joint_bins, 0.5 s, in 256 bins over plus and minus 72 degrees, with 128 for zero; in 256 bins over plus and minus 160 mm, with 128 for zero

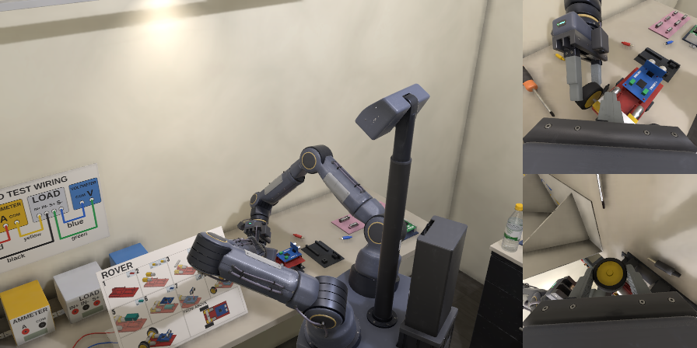R joints 3 61 -6 75 36 80 160, 479 -64 77, -40 78 -48, -23 -60 -77, 56. L joints 21 54 44 120 -115 8 -137, 429 -55 107, 25 -73 -64, -94 -33 0, 0. Torso joints 516. Base. Camera -422 1185 1232, 50 -72 -47, -83 -56 -1

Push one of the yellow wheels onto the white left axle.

128 127 128 130 128 127 127 108 128 128 128 128 128 128 128 0 128 128 128 128
